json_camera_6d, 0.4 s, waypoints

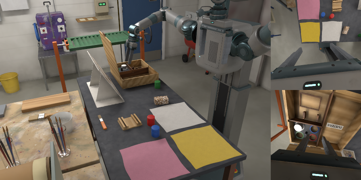R -61 -236 1838, -21 90 37, 40 43 -81, 57. L 344 -151 998, 4 88 47, -45 -40 80, 128. Base. Camera 791, -4 -88 -47
{"right": {"position": [-0.061, -0.236, 1.838], "rotation": [0.893, 0.017, 0.450, 0.401, 0.425, -0.812], "gripper": 0.057}, "left": {"position": [0.344, -0.151, 0.998], "rotation": [-0.894, 0.242, -0.378, -0.447, -0.405, 0.798], "gripper": 0.128}, "base": [0.000, 0.000, 0.000]}

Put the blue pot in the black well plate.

{"right": {"position": [-0.013, -0.181, 1.729], "rotation": [0.828, -0.044, 0.559, 0.530, 0.383, -0.756], "gripper": 0.061}, "left": {"position": [0.344, -0.151, 0.998], "rotation": [-0.894, 0.242, -0.378, -0.447, -0.406, 0.797], "gripper": 0.128}, "base": [0.000, 0.000, 0.000]}
